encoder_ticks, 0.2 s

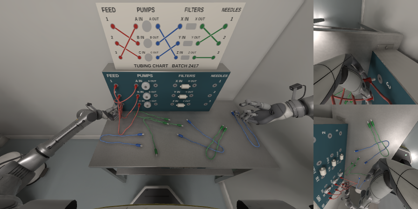R joints -10 67 18 107 -61 80 -64, 444 -359 340, 30 95 0, -1 0 -100, 17, tips 16 28 122, 17 74 123, 7 47 80, -11 43 71. L joints 15 51 -27 101 77 -40 149, 666 276 90, 64 -76 3, -2 3 100, 1, tips 18 -38 122, 19 -62 123, 7 -48 67, -11 -46 60. Torso joints 786. Base. Head 0 46. Camera 135 -1 685, 69 0 -72, 0 -100 0
1939,2812,2258,3267,1348,2963,1322,17,16,28,122,17,74,123,7,47,80,-11,43,71,2224,2624,1739,3202,2927,1595,3739,1,18,-38,122,19,-62,123,7,-48,67,-11,-46,60,786,0,0,2048,2048,2571

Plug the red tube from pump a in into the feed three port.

1938,2812,2259,3267,1349,2963,1322,18,16,27,123,17,74,123,7,47,81,-11,43,72,2246,2623,1725,3193,2931,1573,3726,0,21,-63,110,24,-40,110,7,-48,68,-11,-45,61,786,0,0,2048,2048,2571
